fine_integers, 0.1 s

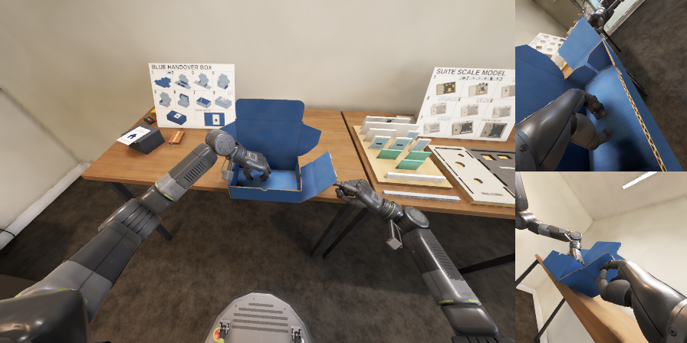R 477 -235 834, 43 77 -47, 22 41 89, 0, tips 33 78 95, 29 108 122, 6 40 64, -10 37 59, -22 37 55. L 540 38 818, 15 1 -99, -15 99 -1, 25, tips 14 -26 124, 23 -66 124, 6 -67 125, -10 -41 61, -21 -40 55. Base. Head 4 43. Camera 116 3 1326, 67 5 -74, 6 -100 -1
47746,-23467,83384,6242,24053,14511,0,3303,7778,9474,2872,10805,12198,582,4010,6368,-984,3745,5860,-2194,3744,5477,54007,3777,81760,-2214,29804,-4,2488,1413,-2649,12368,2254,-6591,12413,582,-6684,12455,-955,-4075,6092,-2098,-4015,5547,0,0,0,646,7477

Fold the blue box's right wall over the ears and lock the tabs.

49073,-21267,85839,4920,25018,14745,0,3310,7783,9530,2933,11080,12130,579,4012,6360,-976,3720,5928,-2168,3676,5518,53860,4129,80345,-2203,29895,272,2562,1511,-2702,12381,2368,-6855,12523,583,-6813,12456,-967,-4092,6137,-2056,-4020,5539,-1,9,5,643,7473
